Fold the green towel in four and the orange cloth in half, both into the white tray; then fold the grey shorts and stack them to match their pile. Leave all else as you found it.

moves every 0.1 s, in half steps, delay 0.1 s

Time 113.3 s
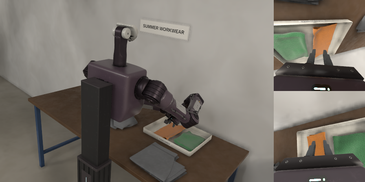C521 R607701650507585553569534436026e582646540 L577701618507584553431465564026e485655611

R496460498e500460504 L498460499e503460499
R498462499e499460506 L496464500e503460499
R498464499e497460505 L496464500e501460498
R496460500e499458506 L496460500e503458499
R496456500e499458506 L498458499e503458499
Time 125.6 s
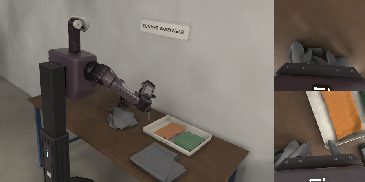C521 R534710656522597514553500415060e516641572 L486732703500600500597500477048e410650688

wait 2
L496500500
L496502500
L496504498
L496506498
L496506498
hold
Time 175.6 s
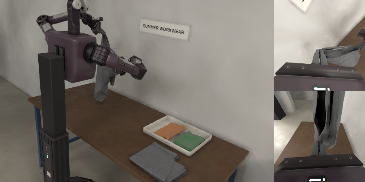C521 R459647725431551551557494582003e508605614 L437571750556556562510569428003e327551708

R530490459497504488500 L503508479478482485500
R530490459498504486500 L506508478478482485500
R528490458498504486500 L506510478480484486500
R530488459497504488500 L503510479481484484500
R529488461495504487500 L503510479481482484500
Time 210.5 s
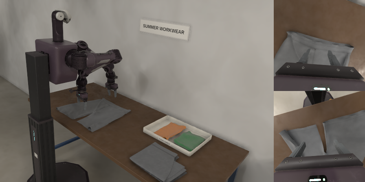C521 R402710677500600499435501576098e464598675 L459711749512598515583498444059e388600743

R479558493502478501500 L503550493505520498500e503554488
R493566497502488501503e495552497 L502562496503510499500e502568481
R501558498e508558482 L499560497e502564477
R501544498500500500500e514552475 L496546498e504548478
R501524498e510528483 L496522498
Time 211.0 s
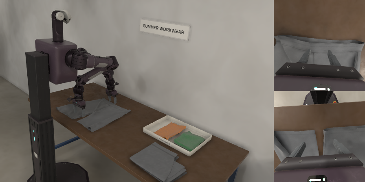C521 R398726676500600500425500566099e459612678 L460726748514598516575500434059e388614740

Re506508492 L496504498
hold
hold
hold
hold
hold
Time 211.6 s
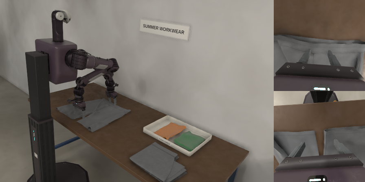C521 R398728676500600500425500566101e460616676 L460728748514598516576500434059e388617738

hold
R497500501 L500496500
hold
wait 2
R497506501e503510493 L493508501
R497514501e505518489 L490516502
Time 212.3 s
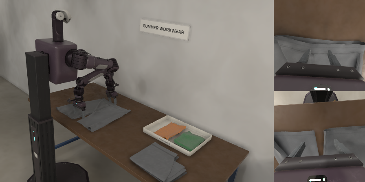C521 R398728676500600500425500566101e460617675 L460728748514598516576500434059e388617738

R497516501e506522487 L491516500
R498514499e506520487 L495512502
R498508499e504512491 L495506502
hold
hold
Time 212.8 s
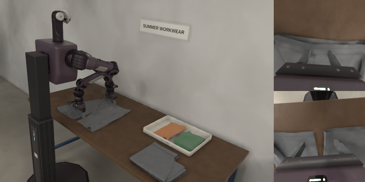C521 R398732677500600500425500566101e460621673 L459731749514598516576500434059e388620738

hold
L498500499
R498502499 L498502499
R498504499
R498504499 L498502499
R498504499 L497502501
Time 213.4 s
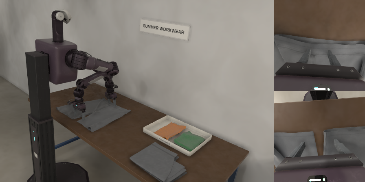C521 R398732677500600500425500566101e460622673 L459732749514598516576500434059e388620737

R499504497 L497504501
R499504497
R498504499 L499502497
L498502499
R498502499 L498502499
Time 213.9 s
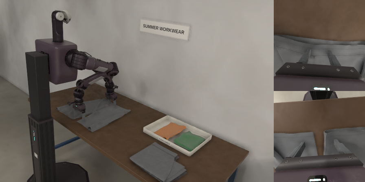C521 R398733677500600500425500566101e460622673 L459733749514598516576500434059e389621736

L498502499
R498502499 L496502498
R498502499500500500489 L496500498500500500494
L496500498
L498502499
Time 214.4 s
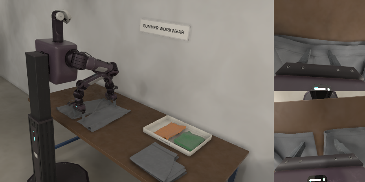C521 R398734677500600500425500566101e460623673 L459734749514598516576500434059e389622735

hold
L496500498
hold
R500500500500500500489 L496502498500500500494
hold
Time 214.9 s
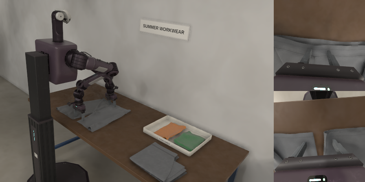C521 R398734677500600500425500566083e460623673 L460735749514598516576500434048e389623734

L496502498
R498502499
R498504499500500500490 L496504500500500500495
hold
R498502499500500500497 L496502500
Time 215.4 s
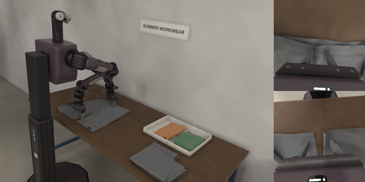C521 R398735677500600500425500566069e460623673 L460735749514598516576500434043e389623734

R498504499
hold
hold
R498504499500500500490 L496504500500500500493
hold
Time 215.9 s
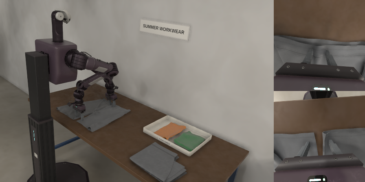C521 R398735677500600500425500566056e460623673 L460735749514598516576500434043e389623734

L496502498
L496502498500500500504
hold
hold
R501504498500500500490 L497504501500500500494
hold
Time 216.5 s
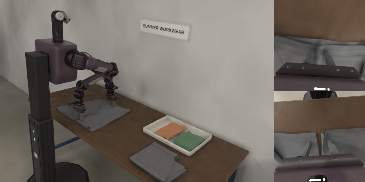C521 R398735677500600500425500566056e460623673 L460735749514598516576500435037e389623734

L496502500
hold
hold
hold
R498504499501500498490 L497502501500500500494
hold
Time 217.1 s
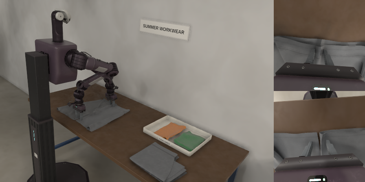C521 R398735677500600500425500566040e460623673 L460735749514598516576500434025e389623734

R498504499500500500497
hold
R501504498500500500490 L496504500503500499495
hold
L496502500500500500500
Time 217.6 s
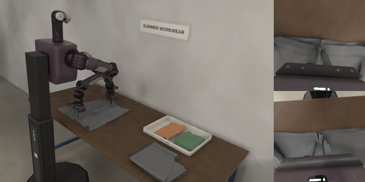C521 R398735677500600501425500566024e460623673 L460735749514598516576500434020e389623734

hold
R498504499498500499490 L496504500500500500493
hold
R498506499500500500497
L496502498
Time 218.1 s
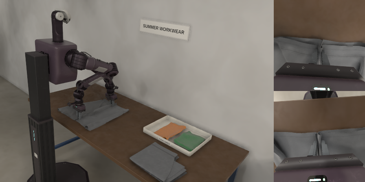C521 R398735677500600500424500566015e459623673 L460735749514598516576500434013e389623734

R501504498500500500494 L496502498500500500493
R501504498500500500494 L496504500500500500494
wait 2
L496502498
hold
L496504500
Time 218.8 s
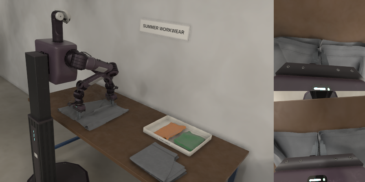C521 R398735677500600500424500565005e460623673 L460735749514598516576500434008e389623734

hold
hold
L496502500
hold
hold
L496504498
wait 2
L496502500
hold
L496504500
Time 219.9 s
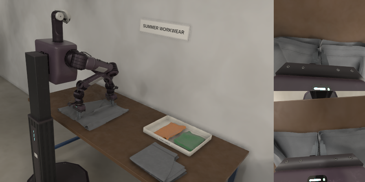C521 R398735677500600500424500565005e460623673 L460735749514598516576500434008e389623734

hold
hold
hold
hold
hold
hold
hold
L496502498
hold
L496504500
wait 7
L496502500
hold
hold
L496504500
hold
hold
hold
L496502500
R499506497
hold
R499504497 L496504500
hold
hold
L496502500
hold
hold
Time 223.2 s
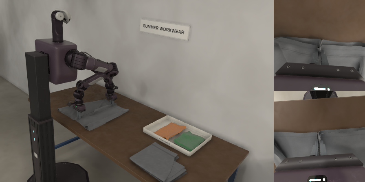C521 R398735677500600500424500566005e460623673 L460735749514598516576500434008e389623734

L496504500
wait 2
R498492499 L496492498
R498478499e511498490 L496478498
R498464499e517500482 L498462499e496484518
R498452499e517490488 L499450497e492478523
R496444498 L496442498499500502500
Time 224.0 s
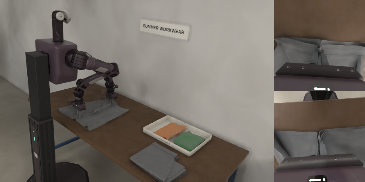C521 R398729677500600500425500566005e463622670 L460729749514598516576500435008e387618739

R496440500 L496438498
R500438500499500497500 L500438500498498499500
R504440500497498497500e504458511 L501440503499496497500
R508440497497496497500e505446513 L502440505499496497500
R512442497497494497500e507444508 L504440506497496497500
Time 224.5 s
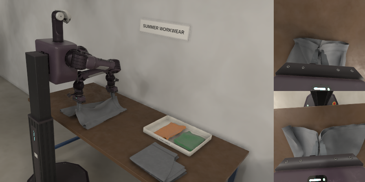C521 R399714677501600500424501565005e464615672 L460714749514598515576499435008e385610745

R517442497497494497500 L506440507497494497500
R521444497495494496500e515442496 L507442510497494497500
R526446497e515440487 L507444510497496497500
R530446496497494497500e516430485 L508444510497494497500e503466503
R532448497497490497500e510422483 L508448510497492497500e504472502
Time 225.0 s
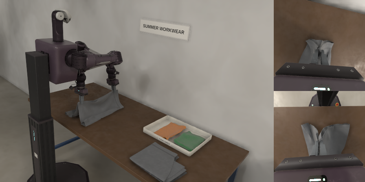C521 R404699676504600497421505561005e467599672 L462699752517598514579495439008e383601749

R533450495496490494500 L509450513497490497500
R537454495496488494500 L509452515497486497500
R542456495497486497500 L508454517498484495500
R545458494497486497500e523450451 L508458517498486495500
R546462497498486495500e509434456 L509460515500488496500
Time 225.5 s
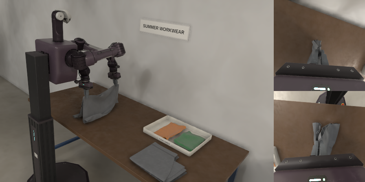C521 R415685676509599495415510552005e471583665 L465685756519597513585490449008e382595750

R548464496498486495500e509442451 L508462517500486496500
R548464496498486495500 L506464516498486495500
R550466497498488495500 L508466517498486495500
R553470496498488495500 L508470517497488497500
R553472496495486496500 L508472517497488497500
